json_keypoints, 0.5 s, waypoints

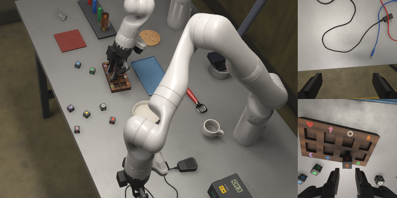R 464 -58 926, 26 5 -96, -17 98 0, 29. L 583 475 1006, 0 0 -100, 0 100 0, 85. Camera 879 968 2173, -31 -54 -78, -93 36 12
{"right": {"points": [432.7, -64.0, 1042.1, 468.1, -82.8, 926.2, 459.5, -34.1, 926.3]}, "left": {"points": [583.0, 475.3, 1125.8, 583.1, 528.1, 1005.8, 583.1, 422.7, 1005.8]}}

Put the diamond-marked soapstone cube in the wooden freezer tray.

{"right": {"points": [432.3, -64.0, 1023.1, 465.9, -75.9, 907.3, 460.9, -42.8, 907.3]}}
